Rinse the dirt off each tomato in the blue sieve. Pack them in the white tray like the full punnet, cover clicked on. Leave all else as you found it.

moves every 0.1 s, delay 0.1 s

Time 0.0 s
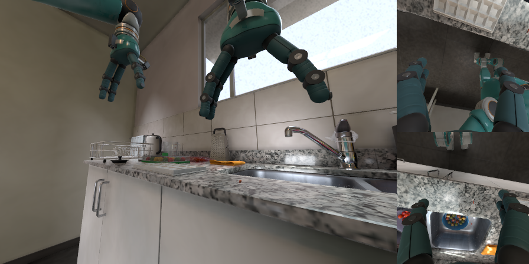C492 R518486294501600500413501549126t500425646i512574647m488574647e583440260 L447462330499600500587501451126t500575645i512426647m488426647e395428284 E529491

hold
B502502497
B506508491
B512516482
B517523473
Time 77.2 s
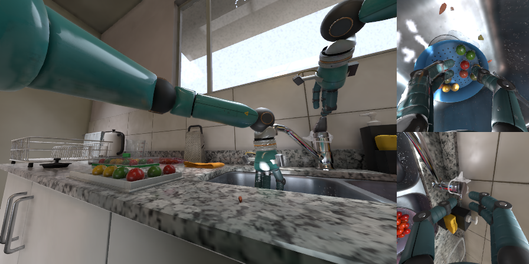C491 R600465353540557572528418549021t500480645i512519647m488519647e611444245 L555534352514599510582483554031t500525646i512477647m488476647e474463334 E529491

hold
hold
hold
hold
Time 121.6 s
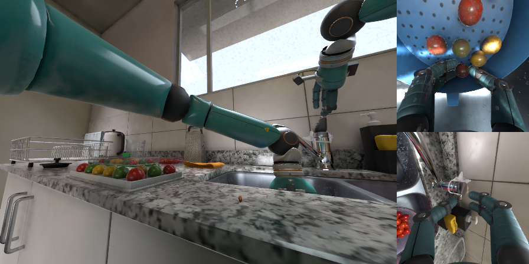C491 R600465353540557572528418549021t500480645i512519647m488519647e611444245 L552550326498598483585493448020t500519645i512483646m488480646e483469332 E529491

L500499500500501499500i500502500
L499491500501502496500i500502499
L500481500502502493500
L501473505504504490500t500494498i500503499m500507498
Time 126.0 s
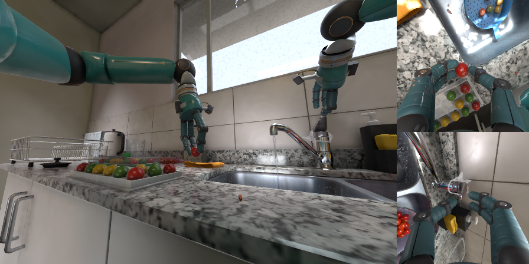C491 R600465353540557572528418549021t500480645i512519647m488519647e611444245 L496496341516599497547489413019t500518645i512484646m488480647e415447326 E529491

L448500485501505507500
L449502485501505507500
L452506486501504507500
L462508489501504505500
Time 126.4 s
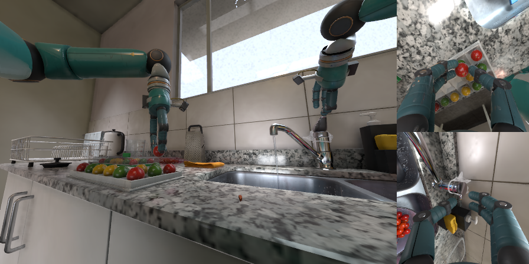C491 R600465353540557572528418549021t500480645i512519647m488519647e612444245 L470497333505600499541497409019t500518645i512484646m488480647e395451313 E529491

L475509492501503504500
L488506496i500501500m500506498
Lt500496498
L500500501
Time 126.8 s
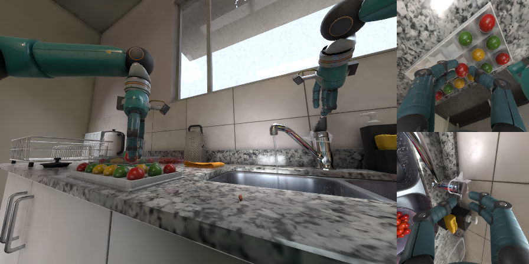C491 R600465353540557572528418549021t500480645i512519647m488519647e612444245 L461500330500600500538500408019t500518645i512484646m488480647e391453309 E529491

Lt500496499
hold
hold
L500506500
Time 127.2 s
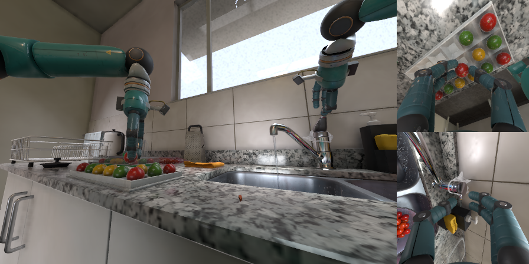C491 R600465353540557572528418549021t500480645i512519647m488519647e611444245 L461500330500600500538500408020t500519645i512483646m488480647e390453309 E529491

L500511500
L500513499
L500512499t500496499i500501500m500504499
L501509500t500499500i500501500m500501500
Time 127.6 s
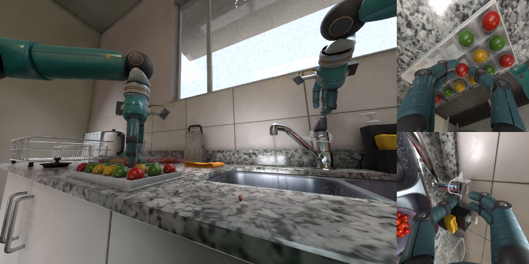C491 R600465353540557572528418549021t500480645i512519647m488519647e611444245 L461503330500600500538500408020t500519646i512484646m488480647e390454309 E529491

L500505500t500501500i500499500m500499500
Lt500502500i500498500m500498500
L500500500t500504500i500496500m500497500
Lt500504500i500495500m500496500
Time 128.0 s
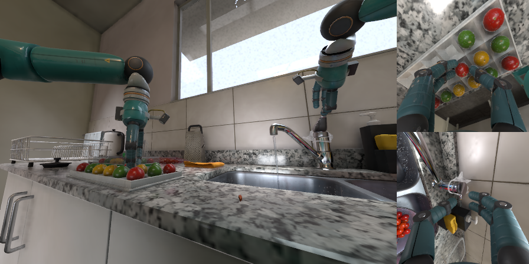C491 R600465353540557572528418549021t500480645i512519647m488519647e611444245 L461506330500600500538500408023t500520646i512482646m488479647e390454309 E529491

Lt500504500m500498500
Li500497500
hold
hold
